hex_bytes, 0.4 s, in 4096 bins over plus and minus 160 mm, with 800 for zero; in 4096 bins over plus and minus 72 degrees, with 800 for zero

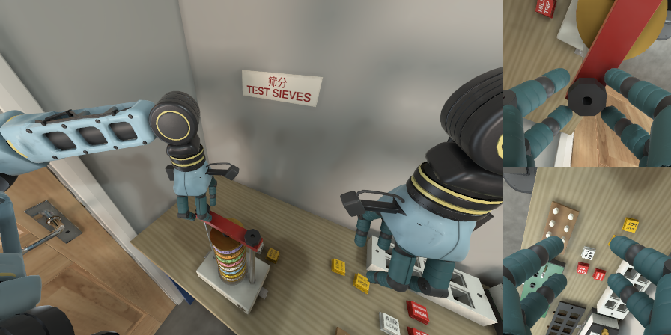R 197 267 119, 0 100 0, 15 0 99, 37, tips 19 -26 131, 19 26 131, -19 26 131, -19 -26 131. L -116 319 255, 0 100 0, -5 0 -100, 27, tips 19 22 131, 19 -22 131, -19 -21 131, -19 21 131. Base. Camera 602, 0 61 79, 100 0 0

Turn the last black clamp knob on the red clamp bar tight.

800800800800800800AC68008008008008008008008008008008008007FC8067F580A8002C6C1F800800800800800800800800800800800800800800800
